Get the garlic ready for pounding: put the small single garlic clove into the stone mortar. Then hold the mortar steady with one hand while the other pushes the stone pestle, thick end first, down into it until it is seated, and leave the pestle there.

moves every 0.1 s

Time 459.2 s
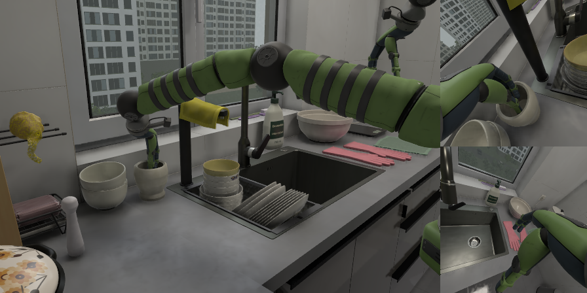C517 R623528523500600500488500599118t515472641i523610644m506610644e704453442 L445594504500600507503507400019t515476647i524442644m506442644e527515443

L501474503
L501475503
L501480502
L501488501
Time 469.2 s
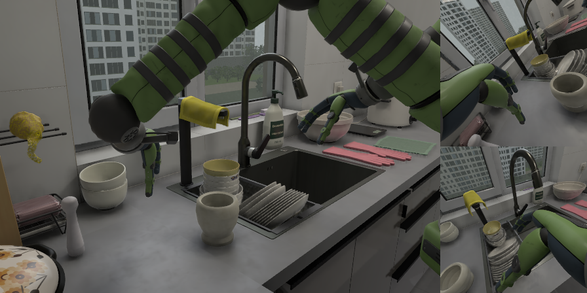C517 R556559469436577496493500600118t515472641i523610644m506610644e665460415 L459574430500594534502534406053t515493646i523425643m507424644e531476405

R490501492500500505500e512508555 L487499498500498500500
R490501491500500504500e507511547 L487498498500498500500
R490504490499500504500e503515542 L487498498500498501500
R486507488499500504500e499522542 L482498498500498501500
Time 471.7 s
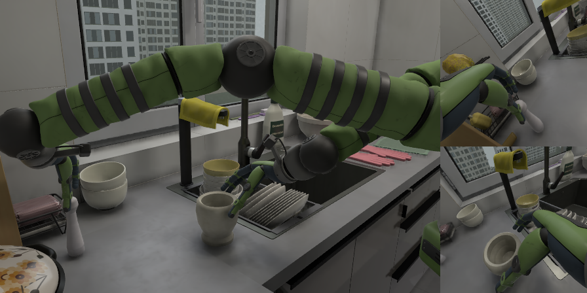C517 R502595444429570495494501600118t515472641i523610644m506610644e631517433 L416582426494595530519531407053t515493646i523425643m507424644e510512399

R488511499 L501513499
R491509498 L502508500
R493507499
R496504499 L502499499
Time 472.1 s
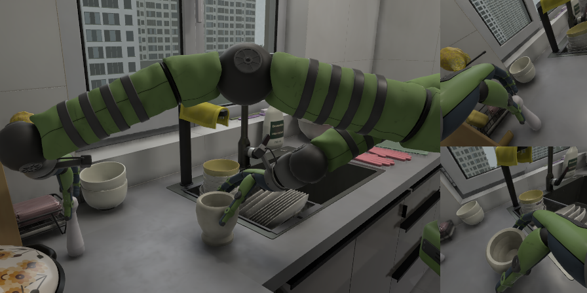C517 R498599444428570495494501600118t515472641i523610644m506610644e628524430 L416586426494595531519531407053t515493646i523425643m507424644e509514400

hold
hold
hold
Rt500505502i500495500m500494500 Lt500495500i500504500m500505500
Rt500511502i500489500m500489500
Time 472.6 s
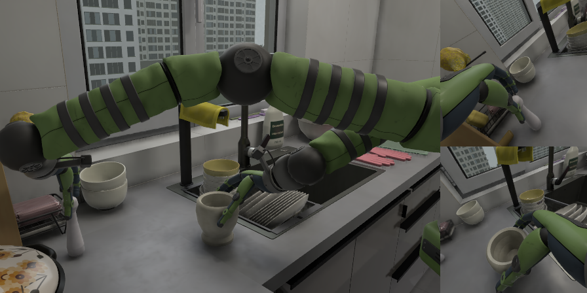C517 R497600444428570495494501600117t515475642i523607644m506607644e628525430 L416586426494595531519531407048t515490646i523427643m506427644e509515400

Rt500512502i500488500m500488500 Lt500495500i500504500m500505500
Rt500508503i500489500m500489500 Lt500495500i500504500m500505500
Ri500495500m500495500 Lt499495500i500504500m500505500
Rt500503500i500499500m500501500 Lt499495500i500504500m500505500
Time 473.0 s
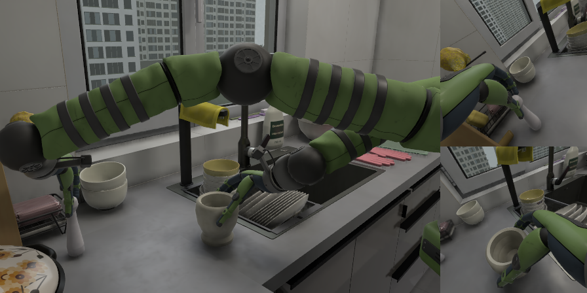C517 R497600444428570495494501600103t515480644i523598644m506598644e628525430 L416586426494595531519531407035t515483647i523432643m506433644e509515400

Rt501511501i500497500m500499500 Lt500495500i500504500m500505500
Rt500514502i499493501m500497500 Lt500501500i500504500m499500500
Ri499492501m500496500 Lt500499500i500499500m500501499
Rm500495500 Lt500489501i499505499m500504498
R501499499t501510502 Lt501478500i498510496m500508497
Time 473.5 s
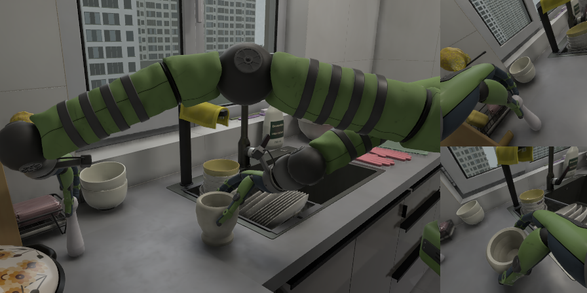C517 R497600444428570495494501600098t514485644i523598644m506599644e628525430 L416586426494595531519531407032t515481647i523434644m506433644e509515400

Lt501475500i498514496m500509497
Lt501480499i499512496
Lt501482500i499510497m500508497
hold
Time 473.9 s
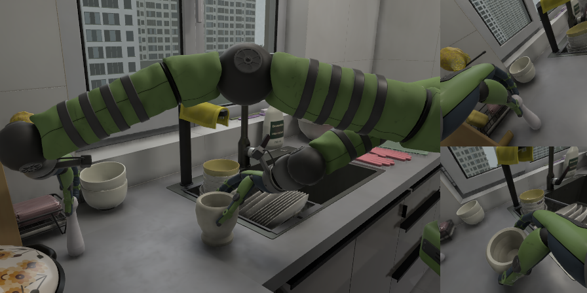C517 R497600444428570495494501600098t515485644i523597644m506598644e628525430 L416586426494595531519531407030t514479647i523435643m506433644e509515400

hold
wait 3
L502497499
hold
hold
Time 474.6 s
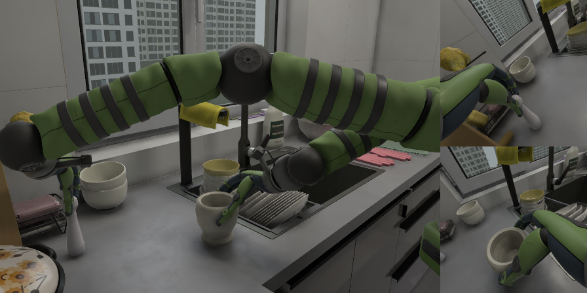C517 R497600444428570495494501600098t515485644i523597644m506598644e628525430 L416586426494595531519531407029t514479647i523435643m506433644e509514400

Rt502511502
L501498499
L501494499
L502488499
L504477500
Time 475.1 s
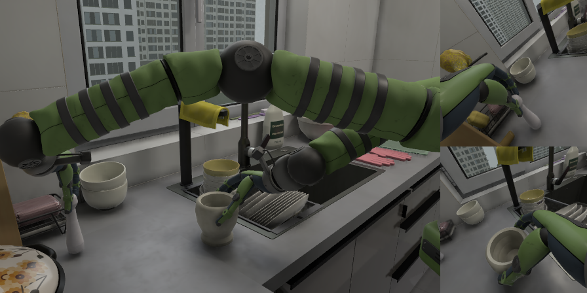C517 R497600444428570495494500600098t515485644i523597644m506598644e628525429 L416584426494595531519531407029t514479647i523435643m506433644e510514400

L507467500t502483500
L512458502t503481500i498511497
L520452503t503478499i498513496m500510497
L530452505t502475499i498514495
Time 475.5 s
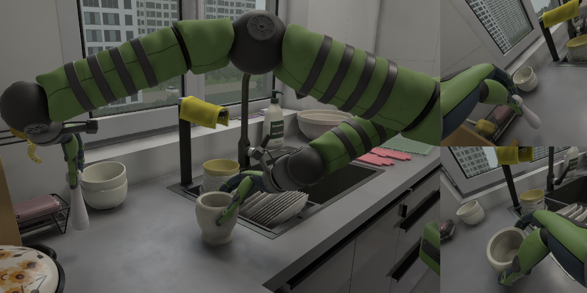C517 R497600444428570495494500600098t515485644i523597644m506598644e628525429 L421568427494595531519531407029t515478647i523435643m506433644e514502401

L539456507t502474499i498515495m500511497e530448513
L547465509e535448512
L552473510
L555481510
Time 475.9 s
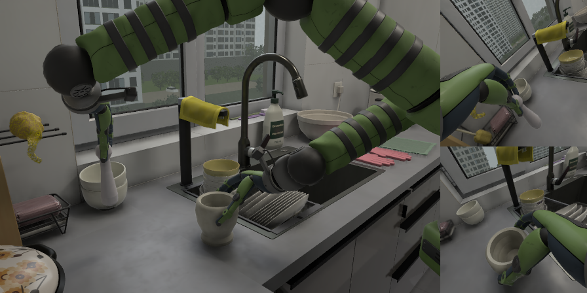C517 R497600444428570495494500600098t515485644i523597644m506598644e628525429 L438556431493595531519532407029t515478647i523435643m506433644e528480405

L557487511
L557492511499501500500
L558495511
L558497512
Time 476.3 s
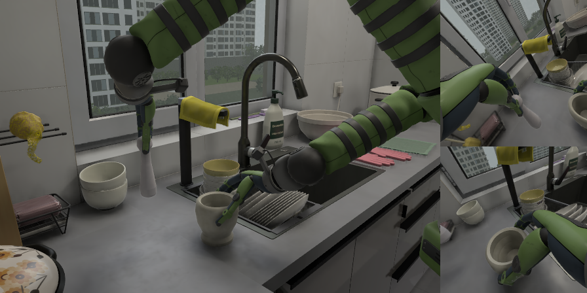C517 R497600444428570495494500600098t515485644i523597644m506598644e628526429 L460554435493595530518531407029t515478647i523435643m506433644e544463400

L559498512
L558499511
L558499511
L554500510
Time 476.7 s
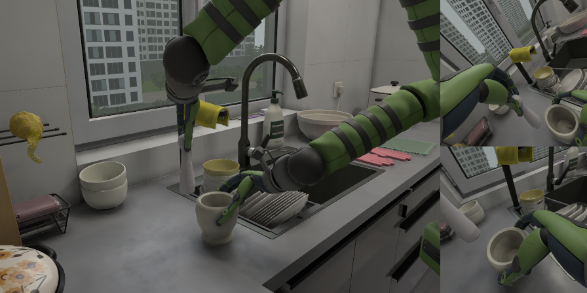C517 R497600444428570495494500600098t515485644i523597644m506598644e628526429 L482555440493595530518531407029t515478647i523435643m506433644e559452386

L549500510
L539502507
L529503505
L517502503
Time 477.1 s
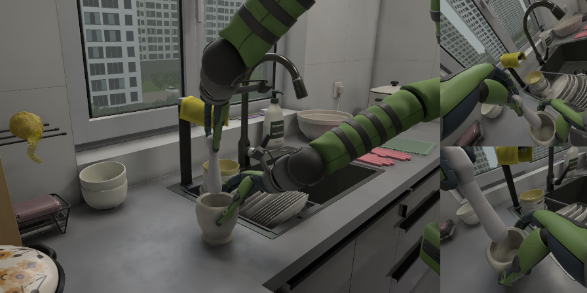C517 R497600444428570495494500600098t515485644i523597644m506598644e628526429 L495556443493595530518531407029t515478647i523435643m506433644e567449375

L508500501
L503499500
hold
hold
L500505499
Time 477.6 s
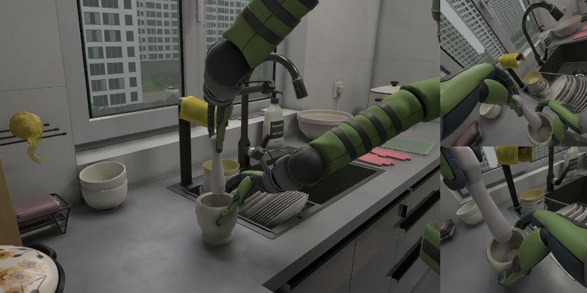C517 R497600444428570495494500600098t515485644i523597644m506598644e628526429 L496556443494595530518531407029t515478647i523435643m506433644e567449374

L499514498
L499524498500500501500
L499529498500500502500
L498532497
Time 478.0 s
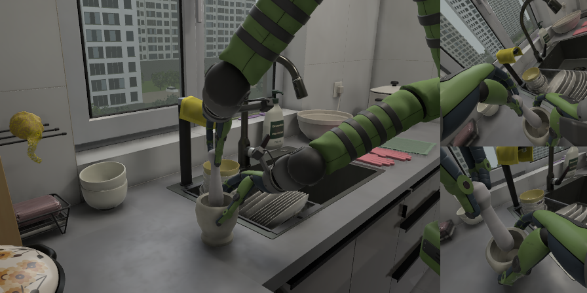C517 R497600444428570495494500600098t515485644i523597644m506598644e628526429 L495566443492595530518531407029t515478647i523435643m506433644e563450381

L498532497
L498526498
L499520499
L501512499
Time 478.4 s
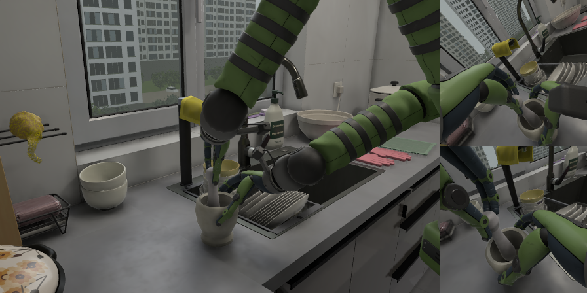C517 R497600444428570495494500600098t515485644i523597644m506598644e628526429 L494576442492595530518531407029t515478647i523435643m506433644e555454392

L503508499
L505505500
L506505500
L505505500
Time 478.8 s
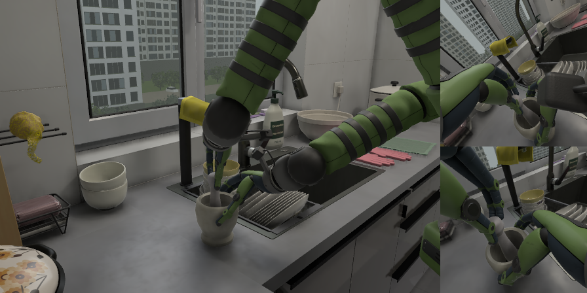C517 R497600444428570495494500600098t515485644i523597644m506598644e628526429 L496579442492595530518531407029t515478647i523435643m506433644e554456394

L503505500
L502505499499500500500
hold
hold
hold
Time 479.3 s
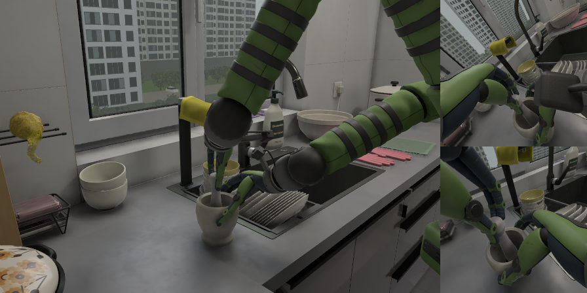C517 R497600444428569495494500600098t515485644i523597644m506598644e628526429 L496579442492595530518531407028t515478647i523435643m506433644e553456395

L501502499t501488500i499507498m500506498
L501500499t501500500i500501500m500501500
L501499500t500501500i500499500m500499500
Lt500501500i500499500m500499500
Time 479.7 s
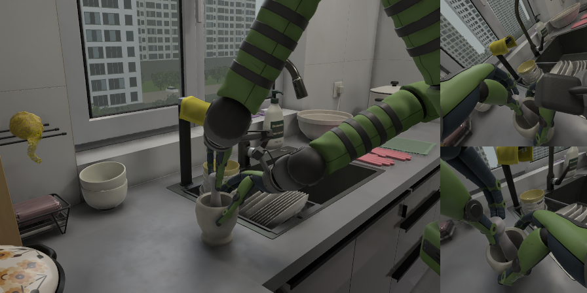C517 R497600444428570495494500600098t516485644i523597644m506598644e628526429 L496579442492595530518531406032t515480647i523433644m506432645e554456394

Lt500501500i500498500m500498500
Lt500502500i500498500m500497500
Lt500511499i500492500m500493499
Lt500511499i500494500m500495499
Lt500508499i500497500m500498499
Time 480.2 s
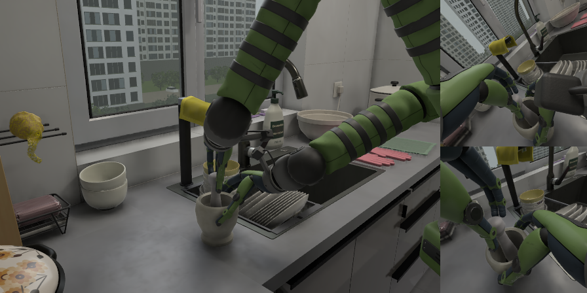C517 R497600444428570495494500600098t516485644i523597644m506598644e628526429 L496579443492595529518530406045t515487647i523427644m506426644e554456394

Rt500506501i499496500m500498500 L501496499t500505499i500499500m500499500
Rt500501500i500499500m500499500 L500489498t500508499i500494500m500494500
Rt500499500i500501500m500501500 L497484496501499498500t500513498i500488500m500488500
Rt500499500i500502500m500502500 L493485494501497491500t500516497i500484500m500485500
